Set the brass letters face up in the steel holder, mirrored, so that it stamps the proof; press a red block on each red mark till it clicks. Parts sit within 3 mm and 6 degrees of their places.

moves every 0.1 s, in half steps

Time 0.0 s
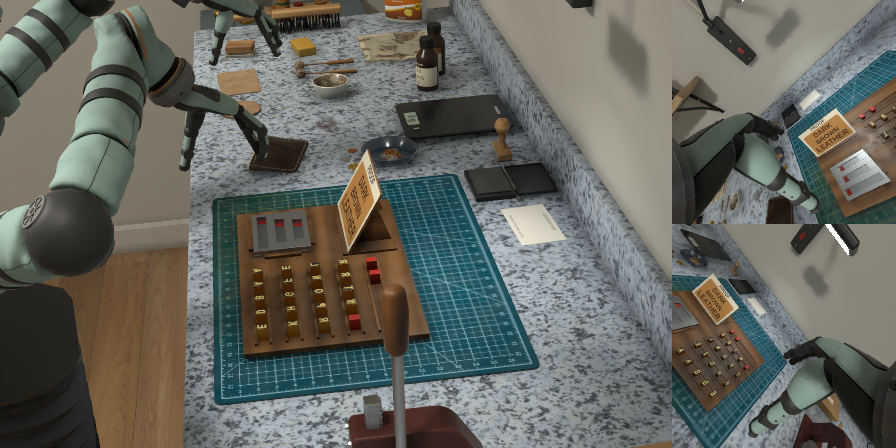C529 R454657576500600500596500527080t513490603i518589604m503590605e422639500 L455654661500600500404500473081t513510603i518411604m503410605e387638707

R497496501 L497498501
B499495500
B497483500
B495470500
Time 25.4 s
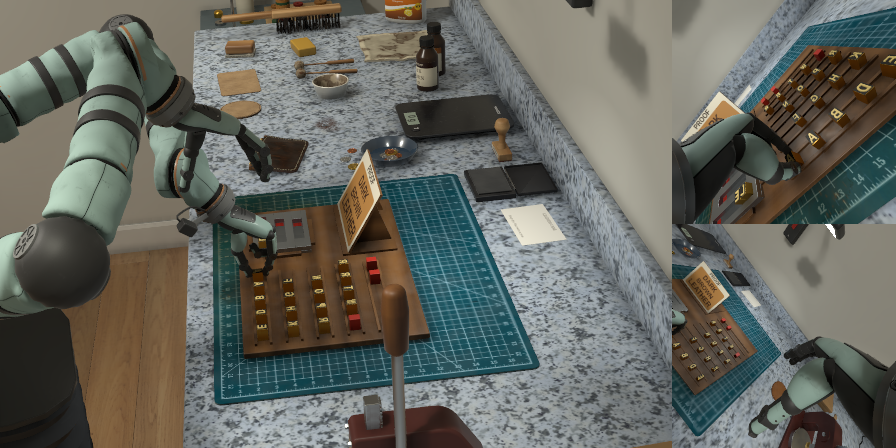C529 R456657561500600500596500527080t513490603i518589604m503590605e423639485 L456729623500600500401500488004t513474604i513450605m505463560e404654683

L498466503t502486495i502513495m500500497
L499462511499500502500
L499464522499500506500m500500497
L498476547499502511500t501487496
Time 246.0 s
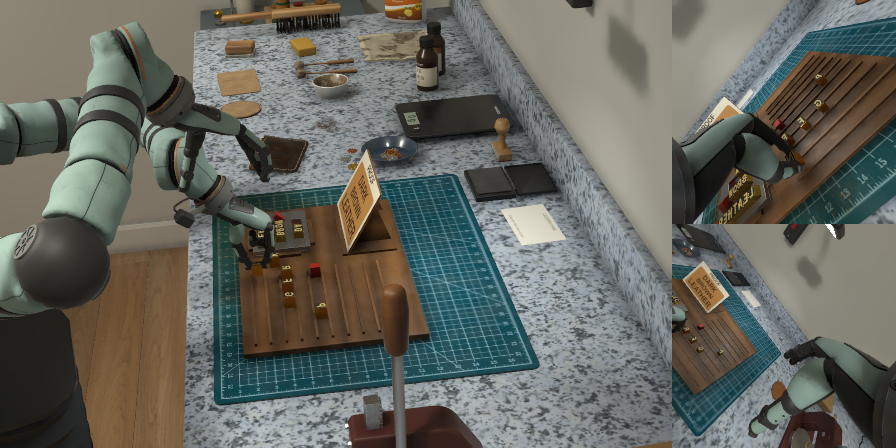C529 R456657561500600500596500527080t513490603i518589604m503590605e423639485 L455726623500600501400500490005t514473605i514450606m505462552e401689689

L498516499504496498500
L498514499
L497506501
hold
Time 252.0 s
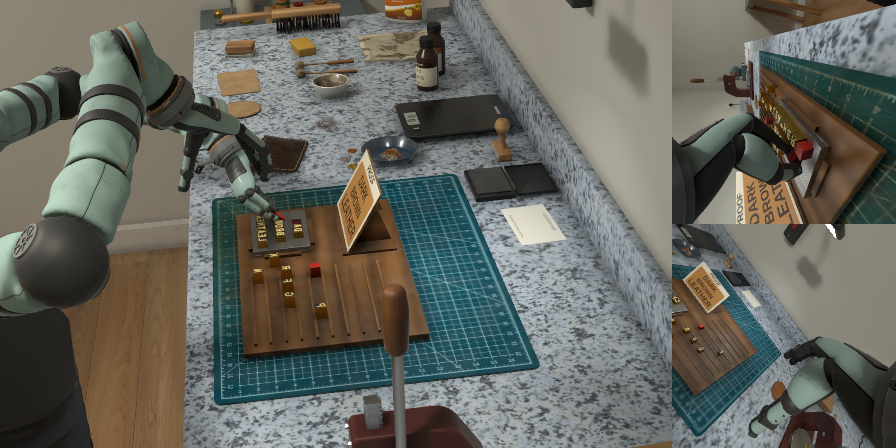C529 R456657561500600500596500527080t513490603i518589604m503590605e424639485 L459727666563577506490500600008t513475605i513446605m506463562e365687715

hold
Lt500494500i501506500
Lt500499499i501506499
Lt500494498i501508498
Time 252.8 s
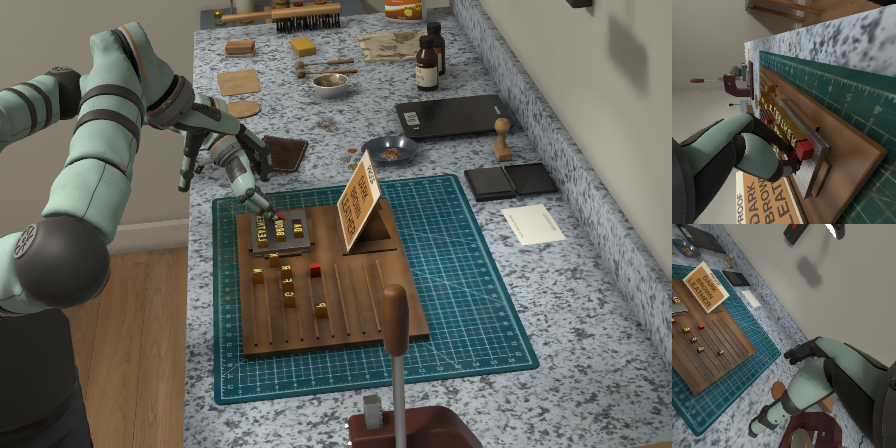C529 R456657561500600500596500527080t513490603i518589604m503590605e424639485 L460727666563577506490500600001t513470604i514450606m506463559e365687715

L497492501
L498488499m500500497
L498482499
L498484499
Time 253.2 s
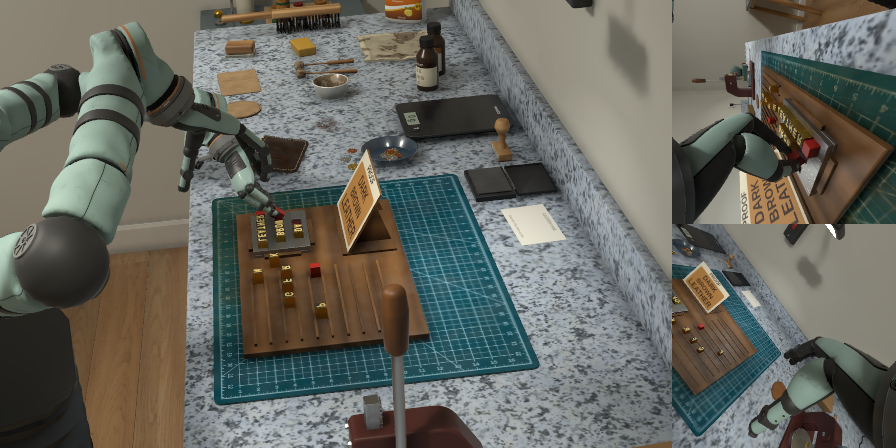C529 R456657561500600500596500527080t513490603i518589604m503590605e423639485 L460725666563577507490500600001t513471604i513451606m506463556e365686715

Lm500500498
hold
hold
L497488498t502486495m500500498
L497480498499500502500
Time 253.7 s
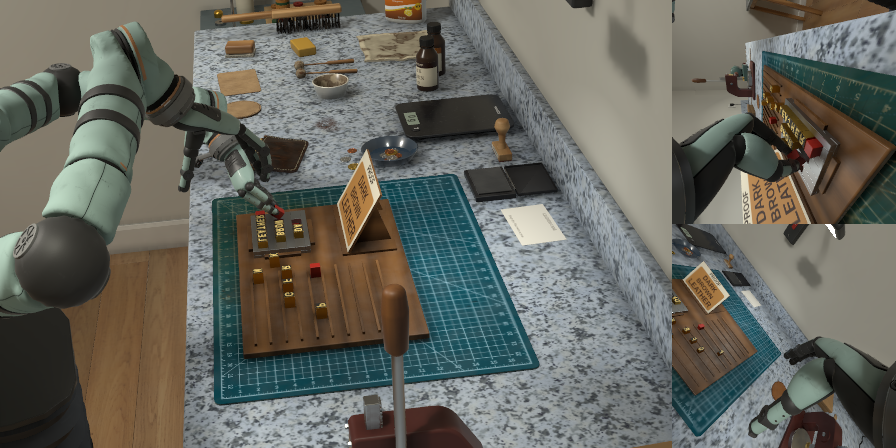C529 R456657561500600500596500527080t513490603i518589604m503590605e424639485 L459724666563577507490500600001t513471604i513451606m506463554e365685716

L500478496498500512500
L502480492497500526500
L500484479496502532500
L495486468494500535500
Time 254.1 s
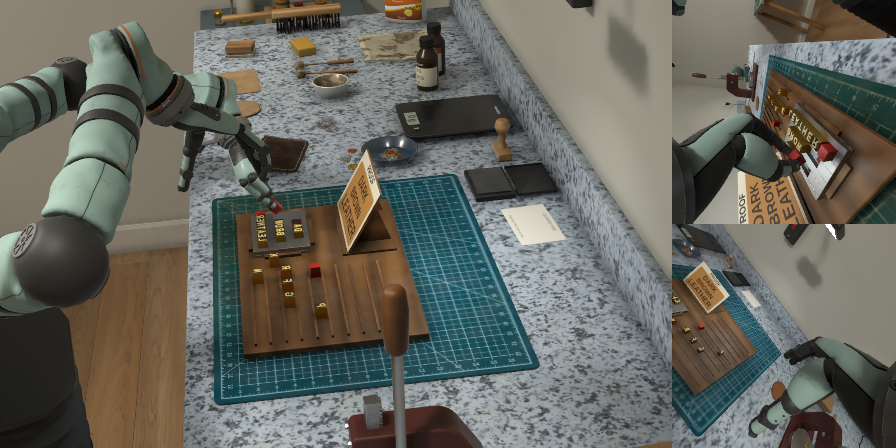C529 R456657562500600500596500527080t513490603i518589604m503590605e424639485 L459721664550587504491501600001t513471604i513451606m506463553e371682714

L492490454495500536500
L489494443495500536500
L488494436495500536500
L486496432495500536500
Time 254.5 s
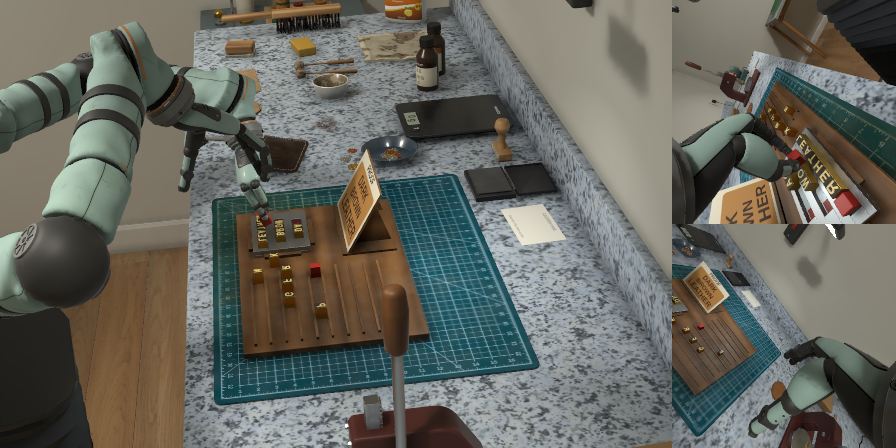C529 R456657561500600500596500527080t513490603i518589604m503590605e423639485 L457720652524597501490501600001t513471604i513451606m506463553e382679708

L487498433495500536500
L488502436494500535500
L489508446495500534500
L491512458494500531500
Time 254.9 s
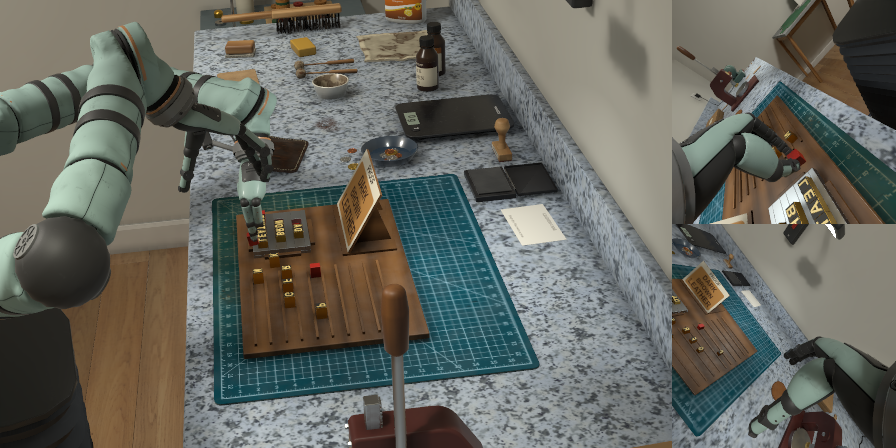C529 R456657561500600500596500527080t513490603i518589604m503590605e423639485 L453721638497600498490502599001t513471604i513451606m506463553e393678700

L495516472495500525500
L497520485496500519500
L497518494499500511500
L498516499
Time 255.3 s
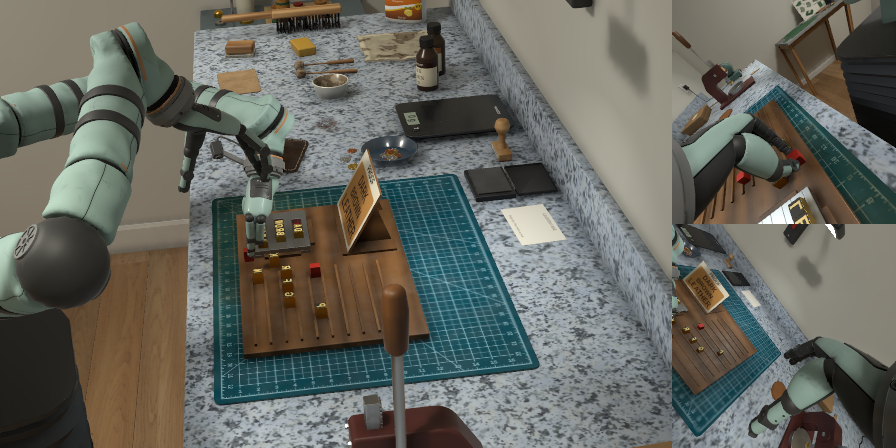C529 R456657561500600500596500527080t513490603i518589604m503590605e423639485 L452726634481598495489503599001t513471604i513451606m506463553e397681695

L497508501
hold
hold
hold
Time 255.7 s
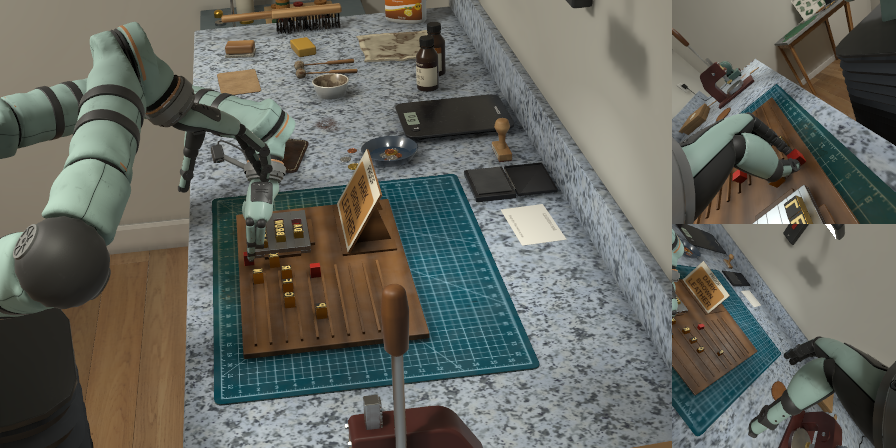C529 R456657561500600500596500527080t513490603i518589604m503590605e423639485 L452727634481598495489503599001t513471604i513451606m506463553e397681695

L498502499502496497500
L497508498504494493500
L496506500
L497504501
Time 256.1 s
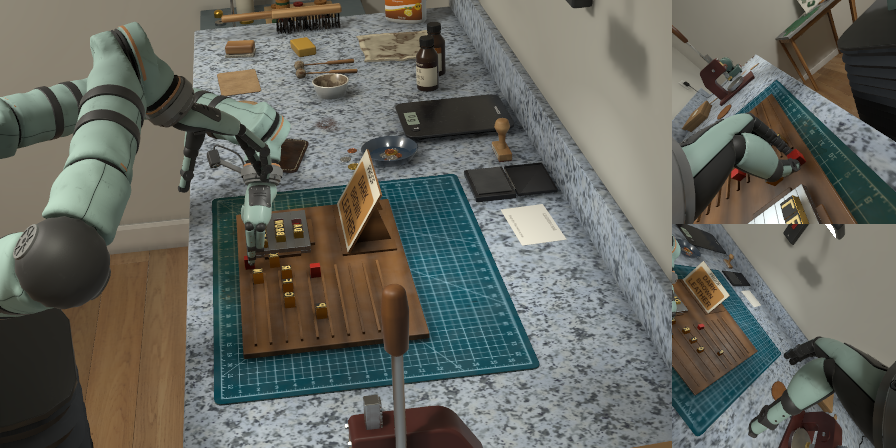C529 R456657561500600500596500527080t513490603i518589604m503590605e423639485 L452729634484599497487501599001t513471604i513451606m506463553e396682696

hold
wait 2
Lt501493498i501508498
Lt499500500i500501500
Lt500501500i500499500
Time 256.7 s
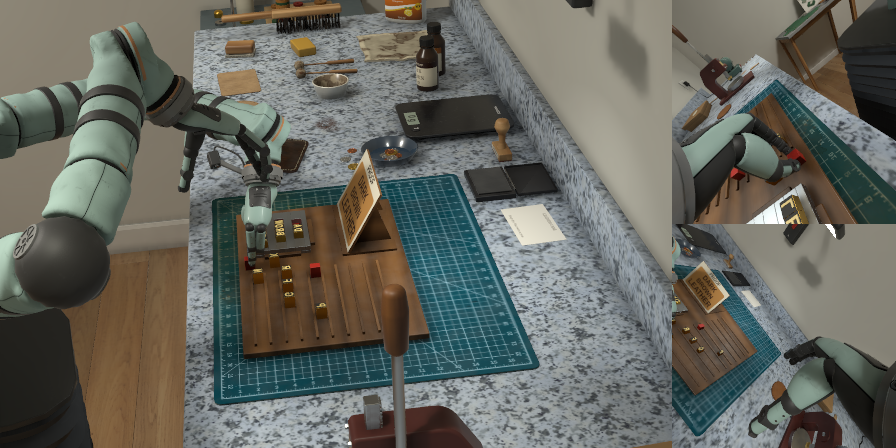C529 R456657561500600500596500527080t513490603i518589604m503590605e423639485 L452729634484599496487501599002t513471605i513450606m506463553e396682696

Lt500501500i500499500
Lt500502500i500498500
Lt500503500i499497500
Lt500505500i499495499m500500503
Lt500503500i500496499
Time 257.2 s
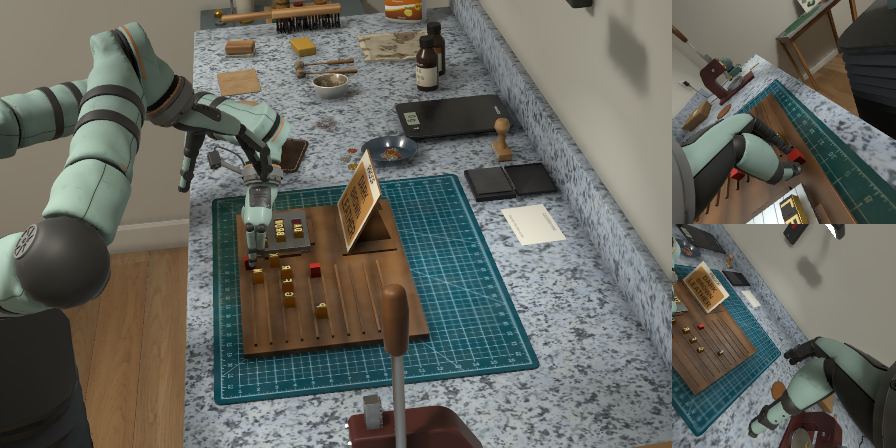C529 R456657561500600500596500527080t513490603i518589604m503590605e423639485 L452729634484599497487501599008t513475605i513446606m506463554e396682696

Lm500502505
Li500499500m500500505
L497490501e504488498
L497476501i500501500m499499503e503482499
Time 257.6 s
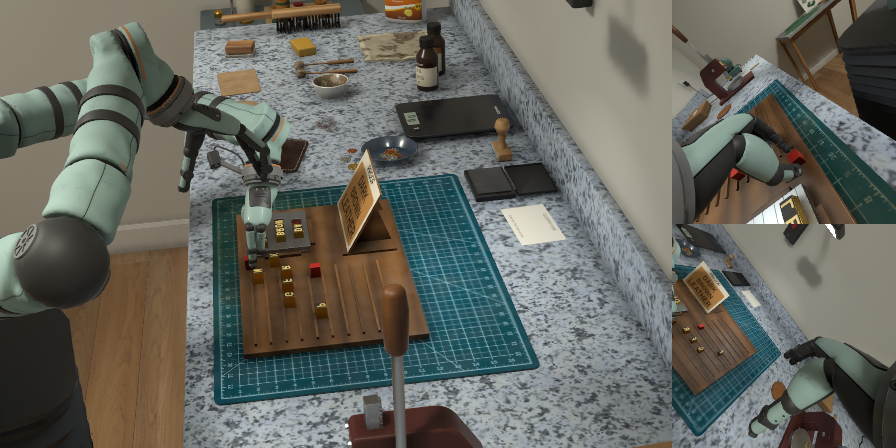C529 R456657561500600500596500527080t513490603i518589604m503590605e423639485 L452729634484599496487501599011t513477605i513444605m506464559e397681696

L497470498503492499500
L495476497503478499500m500500502
L498482496504468498500m500500502
L498484496504464498500
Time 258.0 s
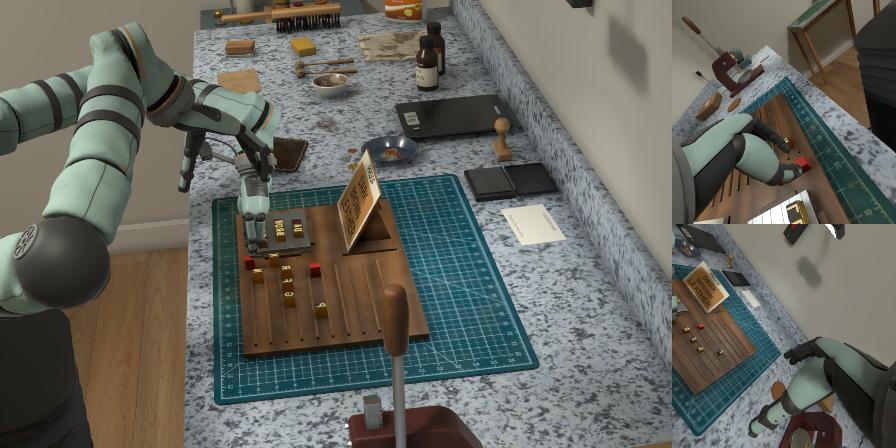C529 R456657561500600500596500527080t513490603i518589604m503590605e423639485 L452724633486599497473499596010t513477605i513444605m505464562e394677699

L498486495502462497500
L499492493502464497500
L500496491504464498500
L501496489504464498500
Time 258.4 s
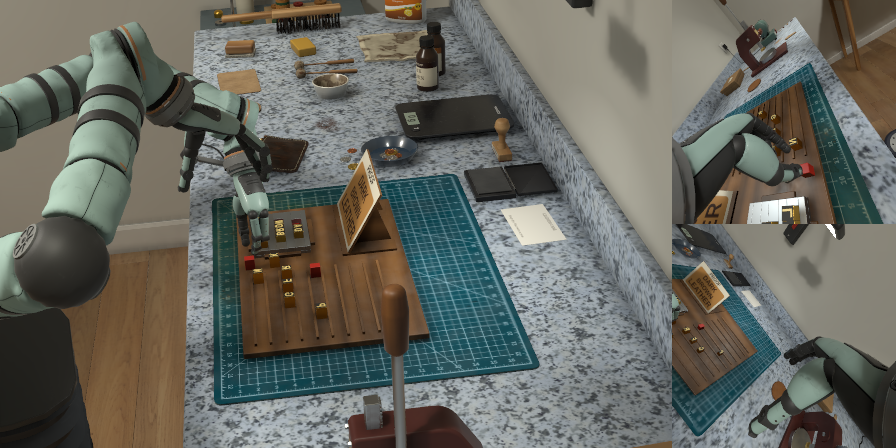C529 R456657561500600500596500527080t513490603i518589604m503590605e423639485 L453723632489599496447498585010t513477605i513444605m505464562e391672701

L500496488502464497500
L501498487502464497500
L502496488504464498500
L502496488504464498500
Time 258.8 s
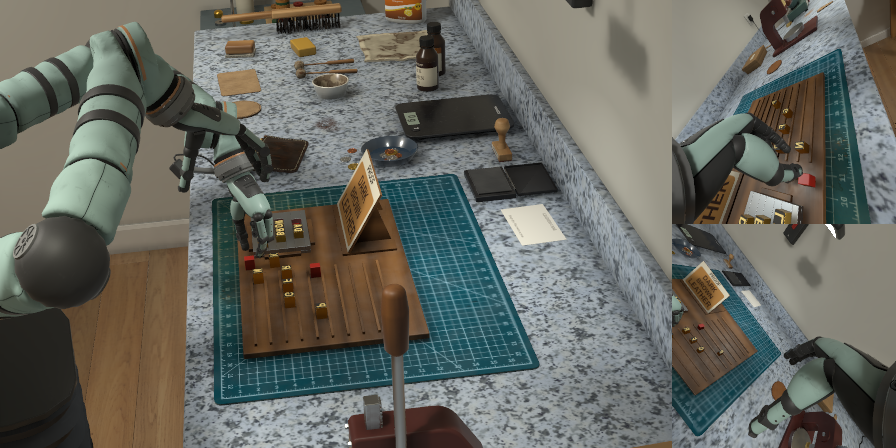C529 R456657561500600500596500527080t513490603i518589604m503590605e423639485 L454723629492600495426497567010t513477605i513445605m505464562e391667701

L501496487504464498500
L501496487504464498500
L501498487504462498500
L501498487504462498500
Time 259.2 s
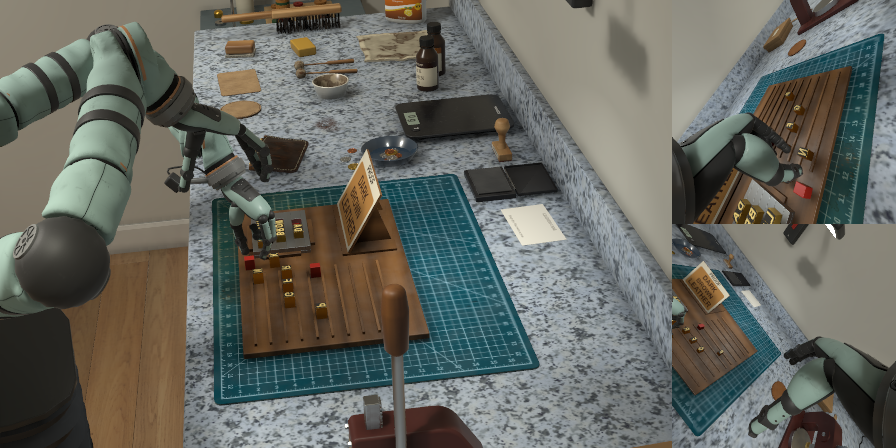C529 R456657561500600500596500527080t513490603i518589604m503590605e423639485 L454723626495600496410497544010t513477605i513445605m505464562e394663698

L501496489504464498500
L501496489504464498500
L500500491504464498500
L499502493504464498500
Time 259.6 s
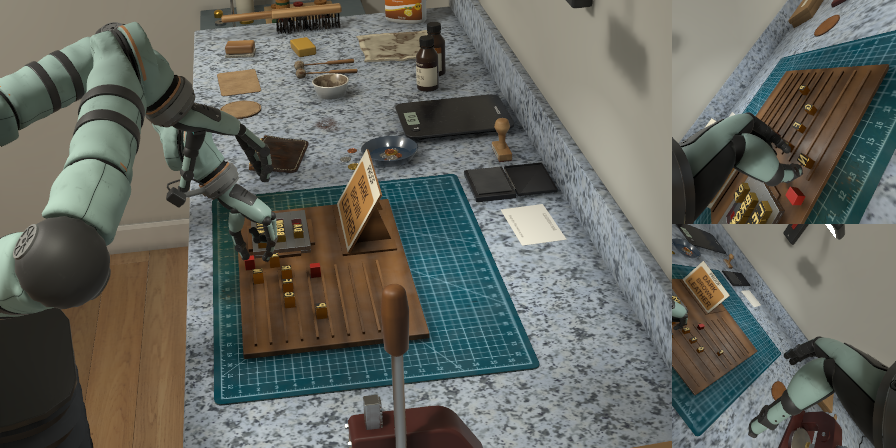C529 R456657561500600500596500527080t513490603i518589604m503590605e423639485 L455723624498600498402498517010t513477605i513445605m505464562e398661693

L498502495504464498500
L498502496504464498500e522486469
L497500498502472497500
L497498498501486498500
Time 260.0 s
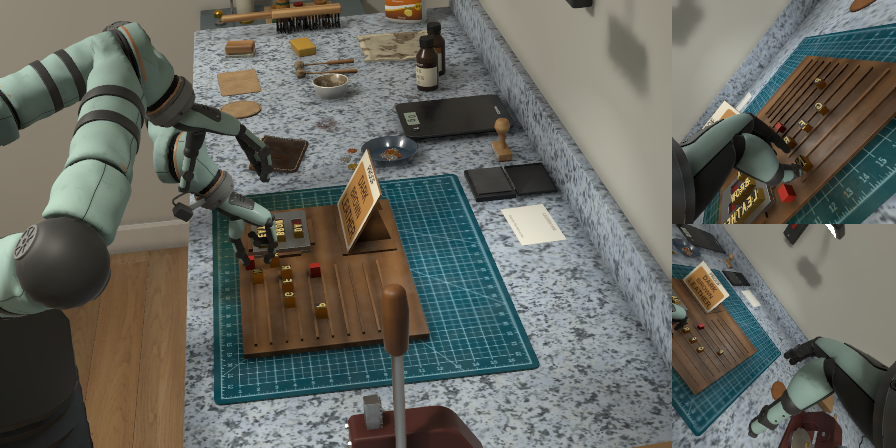C529 R456657561500600500596500527080t513490603i518589604m503590605e424640485 L455724623500600500400500492010t513477605i513445605m505464562e402658687

hold
hold
hold
hold
L497514501500496500500t500502500i500498500
